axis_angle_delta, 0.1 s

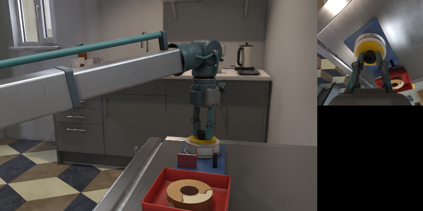R 696 698 81, 0 0 -100, 86 -51 0, 30. Camera 759 -88 346, -23 94 -23, 97 24 -1

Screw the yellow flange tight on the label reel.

position: 0.0 0.0 0.0; gripper: 4.2
